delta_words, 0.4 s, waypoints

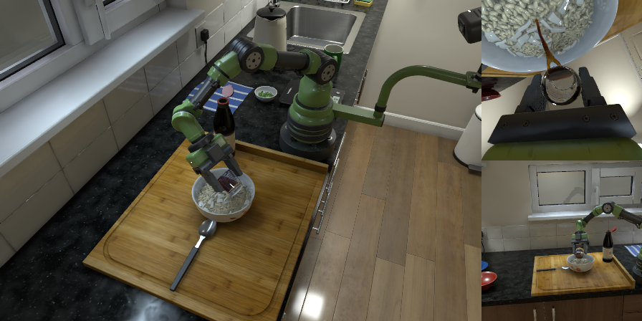R -36 624 601, 55 74 -39, 71 -17 68, 52. Camera 756, 0 68 73, 100 0 0

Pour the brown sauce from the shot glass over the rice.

R left 5 down 3 away 4 tipnear 10 cw 3 tipright 10 close 5
